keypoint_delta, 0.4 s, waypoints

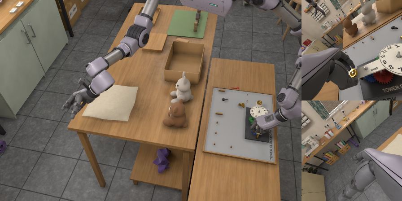R -421 951 809, -55 49 -67, -54 40 74, 96, tips 15 -12 123, 26 105 124, 5 106 125, -16 106 122, -40 102 103. L 475 1214 866, -2 100 1, 100 2 -4, 28, tips 15 -25 124, 22 -68 125, 5 -68 126, -12 -42 57, -28 -39 52. Base. Camera 1305, -5 74 67, 100 6 0

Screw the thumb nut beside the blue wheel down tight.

R500500500499500500499499500t500500500 L500500504495500525504500463t500501500i500500500m500500500r500502508l500502508
